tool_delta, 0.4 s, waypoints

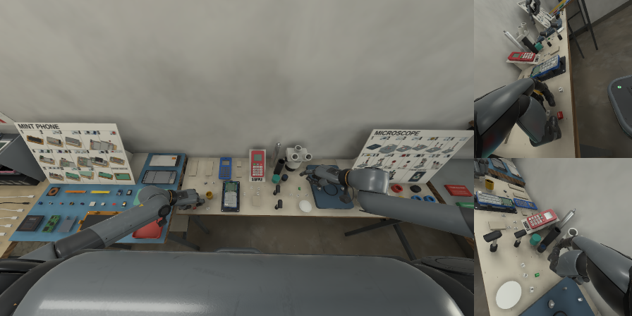R 333 624 289, -1 100 -1, -55 0 84, 0, tips 36 77 94, 30 110 121, 6 40 65, -13 37 60. L -202 738 232, 0 100 1, -90 1 -44, 9, tips 17 -29 107, 26 -64 109, 6 -44 75, -13 -40 67. Base. Camera 757, 0 83 56, 100 0 0

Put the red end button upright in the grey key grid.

R500500500t500501500i500500500m500500500r500499500 L501499508500501510500t500500501i500500500m500500500r500500500 B500500500
